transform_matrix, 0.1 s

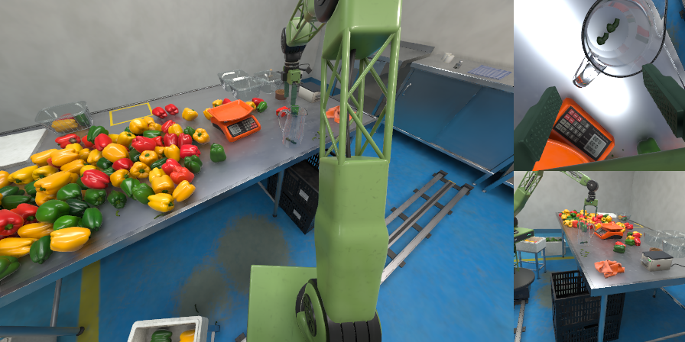R 893 63 1058, -3 -7 -100, -97 -24 5, 90. Base. Camera 20 198 1449, 68 3 -73, 4 -100 0
matrix: 0.241 -0.970 -0.035 0.893 -0.968 -0.238 -0.074 0.063 0.063 0.052 -0.997 1.058; gripper: 0.090
base: 0.000 0.000 0.000

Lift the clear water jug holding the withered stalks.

matrix: 0.078 -0.996 -0.038 0.903 -0.994 -0.075 -0.076 0.073 0.073 0.044 -0.996 1.058; gripper: 0.086
